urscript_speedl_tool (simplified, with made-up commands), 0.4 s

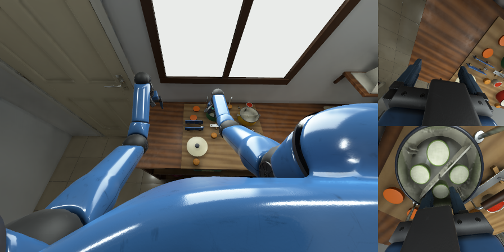R 186 834 580, 0 100 0, 80 0 -59, 43. L -225 647 498, 0 100 0, 97 0 26, 94. Base. Camera 893, 0 87 49, 100 0 0

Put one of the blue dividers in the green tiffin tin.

right: speedl(in_tool([-0.037, -0.008, -0.089, 0.00, 0.01, -0.34]), a=5)
right: rq_move(138)
left: speedl(in_tool([0.000, 0.000, 0.000, 0.00, 0.00, 0.00]), a=5)
left: rq_move(0)
set_base([0.000, 0.000, 0.000])
